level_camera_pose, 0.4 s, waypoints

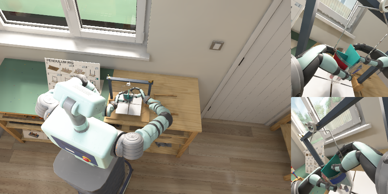R -12 1276 843, -96 25 8, 4 -15 99, 33, tips 12 17 105, 20 63 106, 5 62 105. L -42 1326 836, 93 25 28, 29 0 -96, 72, tips 12 3 105, 19 -83 105, 5 -81 105. Base. Camera 1486, 6 84 54, 100 -7 0
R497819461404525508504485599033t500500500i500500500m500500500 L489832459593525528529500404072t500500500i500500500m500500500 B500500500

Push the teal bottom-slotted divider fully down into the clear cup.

R497819460404529504501490600045t500493500i500505500m500506500 L489831459593525528529500404057t502461498i499527500m500522498
